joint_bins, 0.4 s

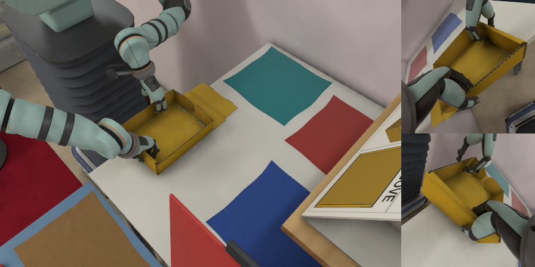R joints 71 43 -96 76 -76 43 110, 475 -127 20, -1 -13 -99, 4 99 -13, 4, tips 13 34 102, 18 50 104, 3 51 104. L joints 32 13 -54 105 54 -125 113, 364 4 46, -24 -1 -97, -97 -8 24, 20, tips 13 -22 104, 18 -55 105, 3 -55 105. Torso joints 313. Base. Camera 915 -334 780, -42 41 -81, 71 71 -1

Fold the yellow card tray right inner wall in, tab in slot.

128 128 128 128 128 128 128 0 128 128 128 128 128 128 128 127 127 130 129 129 136 131 123 124 64 128 128 128 128 128 128 128 128 128 128 128 128 128
